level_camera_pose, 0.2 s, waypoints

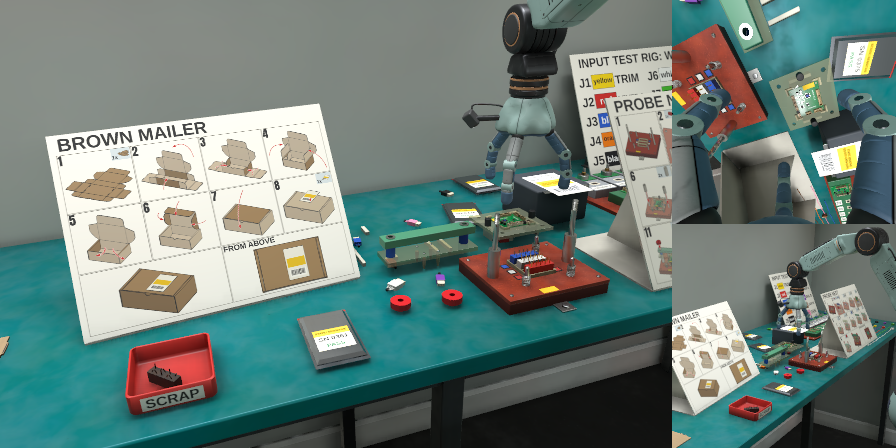R 304 305 855, 0 100 -1, 56 0 83, 130, tips 0 -73 147, 63 37 147, -63 36 147. Base. Camera 424, -2 39 92, 100 5 0
R576576464500600499556500583130t500500500i500500500m500500500 B500500500

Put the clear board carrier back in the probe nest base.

R577579469500600500587500549130
